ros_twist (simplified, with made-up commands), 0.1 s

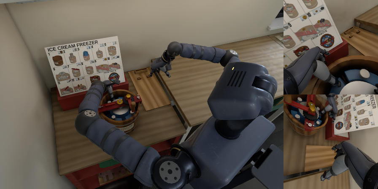R 526 -197 283, -13 -27 -95, 77 57 -27, 68, tips 15 -10 124, 15 102 125, 6 44 74, -10 40 66, -21 39 60. L 676 48 150, -14 -27 -95, -88 47 0, 71, tips 15 12 123, 15 -104 124, 6 -44 74, -9 -40 66, -21 -39 60. Base. Camera 24 408 1063, 45 -43 -78, -63 -78 6

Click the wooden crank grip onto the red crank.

right_twist: {linear: {x: 0.000, y: 0.000, z: 0.000}, angular: {x: 0.00, y: 0.00, z: 0.00}}
right_gripper: {position: 0.068}
right_thumb: {thumb_x: 0.000, thumb_y: 0.000, thumb_z: 0.000}
right_index: {index_x: 0.000, index_y: 0.000, index_z: 0.000}
right_middle: {middle_x: 0.000, middle_y: 0.000, middle_z: 0.000}
right_ring: {ring_x: 0.000, ring_y: 0.000, ring_z: 0.000}
right_little: {little_x: 0.000, little_y: 0.000, little_z: 0.000}
left_twist: {linear: {x: 0.000, y: 0.000, z: 0.000}, angular: {x: 0.00, y: 0.00, z: 0.00}}
left_gripper: {position: 0.070}
left_thumb: {thumb_x: 0.000, thumb_y: 0.000, thumb_z: 0.000}
left_index: {index_x: 0.000, index_y: 0.000, index_z: 0.000}
left_middle: {middle_x: 0.000, middle_y: 0.000, middle_z: 0.000}
left_ring: {ring_x: 0.000, ring_y: 0.000, ring_z: 0.000}
left_little: {little_x: 0.000, little_y: 0.000, little_z: 0.000}
cmd_vel: {linear: {x: 0.000, y: 0.000}, angular: {z: 0.00}}
